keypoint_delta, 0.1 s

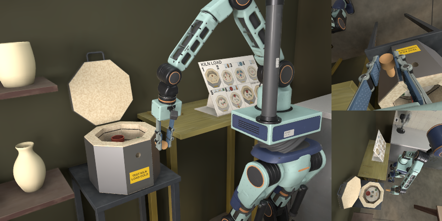R -28 429 1033, -11 97 20, -84 1 -54, 31. Base. Camera 1370, -1 28 96, 100 5 0

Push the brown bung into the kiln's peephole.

R473530469461495496514494530 B500500500
